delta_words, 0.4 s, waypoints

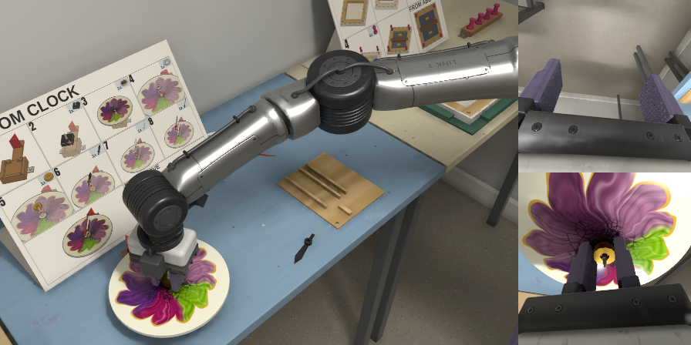R -144 736 538, 0 100 0, 95 0 -30, 24. L 332 535 280, 0 100 0, -68 0 74, 94. Base. Camera 798, 0 68 73, 100 -1 0

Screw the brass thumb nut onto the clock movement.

R down 2 away 1 cw 22 open 15 L right 0 B500500500
